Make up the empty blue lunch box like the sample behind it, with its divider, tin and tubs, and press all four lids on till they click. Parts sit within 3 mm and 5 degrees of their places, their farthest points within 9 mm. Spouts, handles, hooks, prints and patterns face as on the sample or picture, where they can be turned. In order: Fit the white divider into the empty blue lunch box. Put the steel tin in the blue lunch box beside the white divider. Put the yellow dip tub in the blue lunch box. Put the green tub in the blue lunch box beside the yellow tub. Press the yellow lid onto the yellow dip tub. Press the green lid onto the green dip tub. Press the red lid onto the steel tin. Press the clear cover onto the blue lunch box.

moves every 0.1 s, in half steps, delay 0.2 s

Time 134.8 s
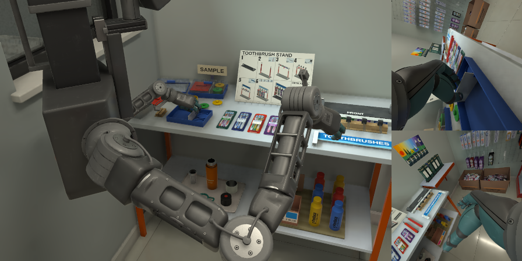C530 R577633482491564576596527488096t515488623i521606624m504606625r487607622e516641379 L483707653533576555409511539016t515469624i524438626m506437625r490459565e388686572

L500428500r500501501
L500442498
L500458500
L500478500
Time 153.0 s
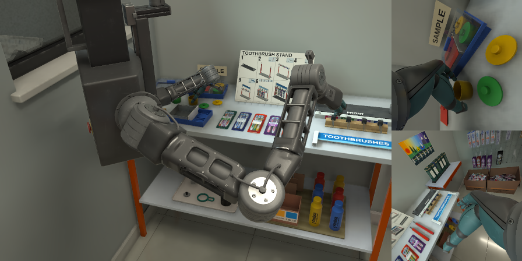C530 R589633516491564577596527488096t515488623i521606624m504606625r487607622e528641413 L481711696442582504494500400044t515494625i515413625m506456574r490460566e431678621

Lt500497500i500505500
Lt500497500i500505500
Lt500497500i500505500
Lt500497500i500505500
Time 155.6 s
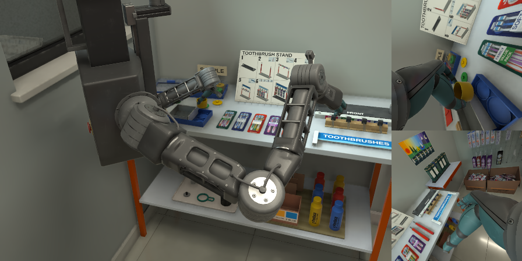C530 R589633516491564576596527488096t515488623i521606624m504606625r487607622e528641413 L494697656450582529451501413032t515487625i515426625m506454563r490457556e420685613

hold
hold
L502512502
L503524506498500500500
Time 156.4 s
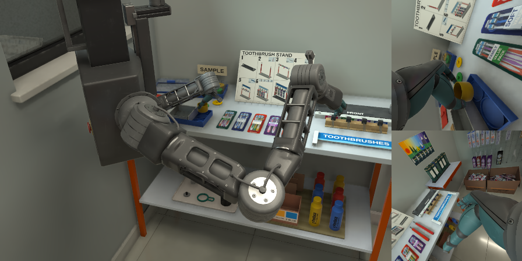C530 R589633516491564577596527488096t515488623i521606624m504606625r487607622e528641413 L495702656450582527451499413032t515487625i515426625m506454563r490457556e420685612

L500526500
L500520500
hold
hold
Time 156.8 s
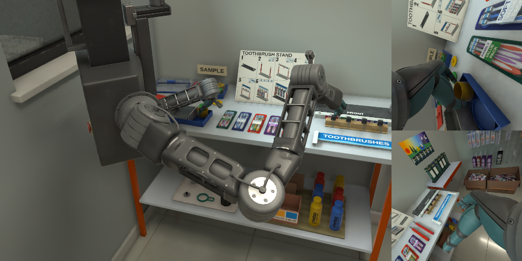C530 R589633516491564576596527488096t515488623i521606624m504606625r487607622e528641413 L495709656450582528451499413032t515487625i515426625m506454563r490457556e419687610

hold
Lt500494499i501505499
Lt500499500i500500501
Lt500502500i500498500
Lt500504500i500495500
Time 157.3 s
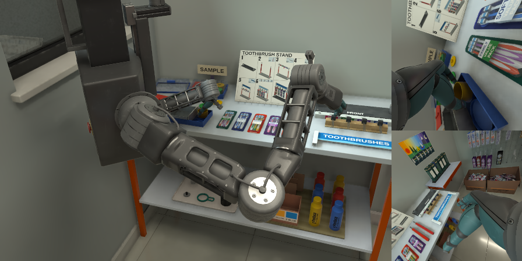C530 R589633516491564577596527488096t515488623i521606624m504606625r487607622e528641413 L495710656450582528451499413032t515488625i514427625m506454563r490457556e419687610

L500504500t500504500i500489500m500501503r500501502
Li501488500m500501506r500502506
Lt500498500i501486500r500502508
Lt500496500i502485501m500500506
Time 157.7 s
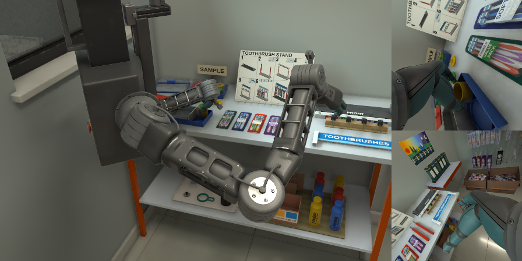C530 R589633516491564576596527488096t515488623i521606624m504606625r487607622e528641413 L495710656450582528451500413037t515493624i514426625m506455564r490458557e419687610

L502494502i502485501m500501505r500501504
L502478502i502485501m500501505
L494464513i502487500r500500502
L481456530500498500500i500502500
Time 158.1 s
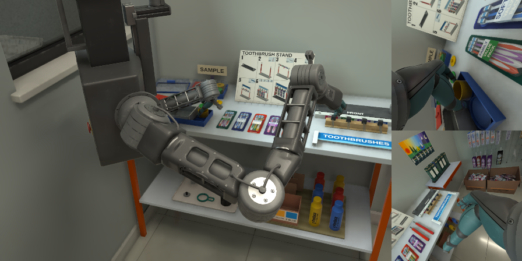C530 R589633516491564576596527488096t515488623i521606624m504606625r487607622e528641413 L495709656450582528451499413039t515490625i515415626m506456572r490460565e419687610

L462464549500494500500i499507500
L448480567500492500500i499508500
L440490577500490500500
L437494582502490502500e459480523
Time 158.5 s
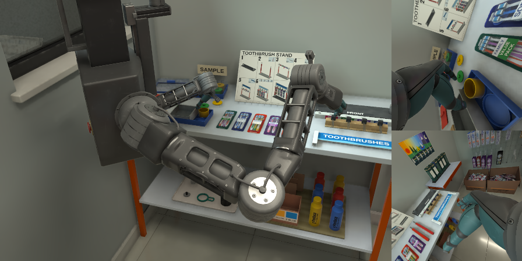C530 R589633516491564577596527488096t515488623i521606624m504606625r487607622e528641413 L490701663449582526453499412039t515489624i516414626m506457574r490460566e415684614

L437496584502490500500e461480523
L437496584500490500500
L437496584500490500500
L439496581502490500500
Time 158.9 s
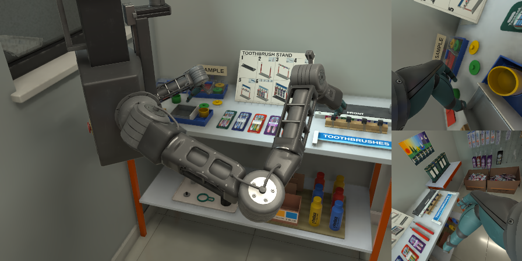C530 R589633516491564577596527488096t515488623i521606624m504606625r487607622e528641413 L477700680448582523459500409037t515489624i516417625m506457574r490460566e408680618

L438498579502490500500
L443504574502492500500
L455514560502494500500
L473524535
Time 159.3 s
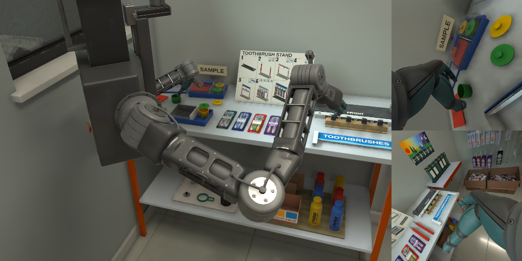C530 R589633516491564577596527488096t515488623i521606624m504606625r487607622e528641413 L465700694446582520465500406037t515489624i516417625m506457574r490460566e404678620

L488524514500498500500
L496514503
L500504502
hold
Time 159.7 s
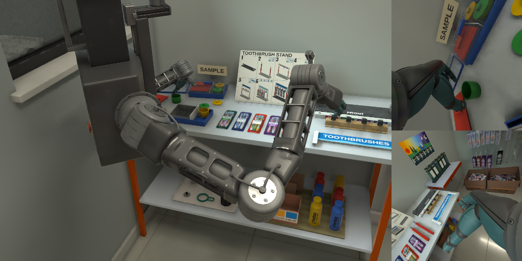C530 R589633516491564577596527488096t515488623i521606624m504606625r487607622e528641413 L459703703446582518468500405037t515489624i516417625m506457574r490460566e403677621

hold
L502514500t500505500i500495500
L502528500
L500534500
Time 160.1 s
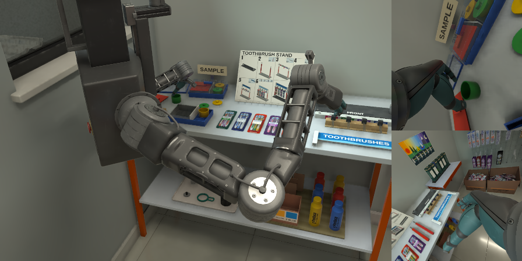C530 R589633516491564577596527488096t515488623i521606624m504606625r487607622e528641413 L459704703446582518469500405037t515489624i516417625m506457574r490460566e403677621

L500528500
L500516500
L500506500
hold
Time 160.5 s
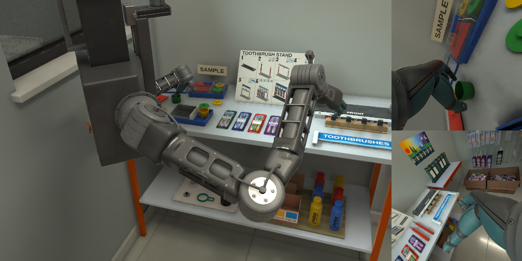C530 R589633516491564576596527488096t515488623i521606624m504606625r487607622e528641413 L459710703446582518469500405044t515494625i515412625m506457574r490460566e403678619

hold
Lt500495500i500505500
hold
Li500505500
Lt500496500i499505500
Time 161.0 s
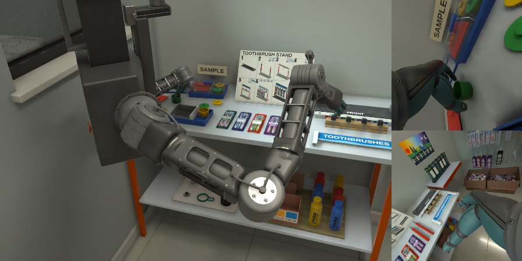C530 R589633516491564577596527488096t515488623i521606624m504606625r487607622e528641413 L459710703446582518468500405043t515493625i516413626m506457574r490460566e403679619

Li499505500
Lt500497500i500505500
Lt500497500i500505500
Lt500496500i500505500
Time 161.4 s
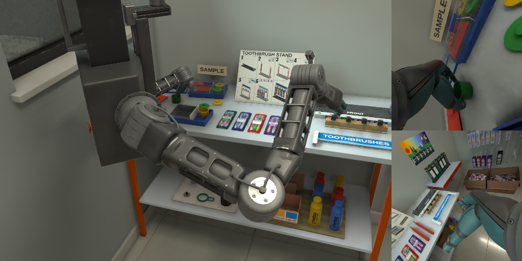C530 R589633516491564577596527488096t515488623i521606624m504606625r487607622e528641413 L459710703446582518468500405033t515487624i515421626m506457574r490460566e403679619

Lt500499500i500501500
Lt501495499i501505499m500500499r500500499
Lt501491499i501510499m500500497r500500497
Lt501489499i501511498
L500498500m500500497r500500497
L500484500t500487498i501512498m500500497r500500497e495492509
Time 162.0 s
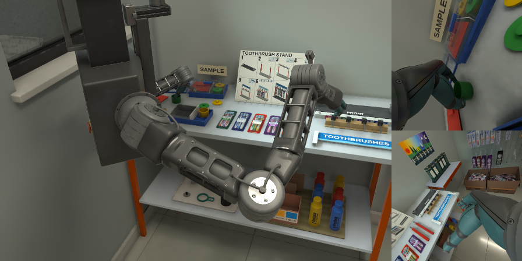C530 R589633516491564577596527488096t515488623i521606624m504606625r487607622e528641413 L459710703446582518468500405030t515486624i515424625m506457572r490460564e403679619

L503466495500502500500m500500497
L509450482500506500500m500500497r500500497
L516448465500512500500
L528460438500520500500t501488499m500500497r500499497
